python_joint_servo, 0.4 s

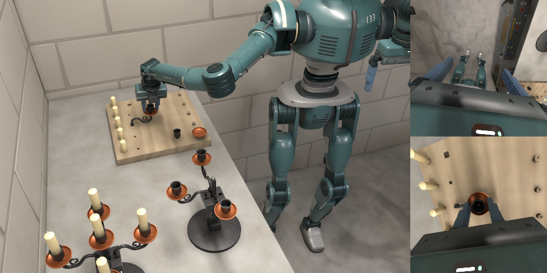R joints 79 39 110 99 94 61 31, 1 -668 958, -30 -12 -95, -20 98 -6, 38. L joints 117 13 -89 85 -64 99 -105, 417 -4 1257, 0 0 -100, 0 -100 0, 110. Torso joints 493. Base. Camera 1214 -563 1780, -77 7 -63, 10 99 -2
right.servo_j([1.385, 0.680, 1.917, 1.719, 1.640, 1.059, 0.545])
right.gripper.move(0.038)
left.servo_j([2.046, 0.218, -1.547, 1.484, -1.116, 1.729, -1.832])
left.gripper.move(0.110)
torso.move(0.493)
base.move(0.000, 0.000, 0.000)

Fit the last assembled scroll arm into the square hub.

right.gripper.move(0.000)
